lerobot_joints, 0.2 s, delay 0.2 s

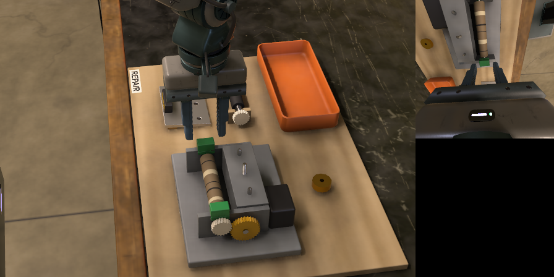R joints 24 26 46 115 -25 50 -50, 489 99 113, 0 0 -100, -100 8 0, 37. Torso joints 507. Base. Camera 326 -643 784, 16 72 -67, 97 -22 0
{"j1.pos": 24.4, "j2.pos": 25.8, "j3.pos": 46.1, "j4.pos": 114.6, "j5.pos": -24.7, "j6.pos": 49.6, "j7.pos": -50.3, "grip.pos": 34, "t1.pos": 506.8, "forward.pos": 0.0, "left.pos": 0.0, "turn_left.pos": 0.0}

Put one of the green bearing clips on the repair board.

{"j1.pos": 23.7, "j2.pos": 26.6, "j3.pos": 45.2, "j4.pos": 115.2, "j5.pos": -25.8, "j6.pos": 48.2, "j7.pos": -49.5, "grip.pos": 34, "t1.pos": 506.8, "forward.pos": 0.0, "left.pos": 0.0, "turn_left.pos": 0.0}
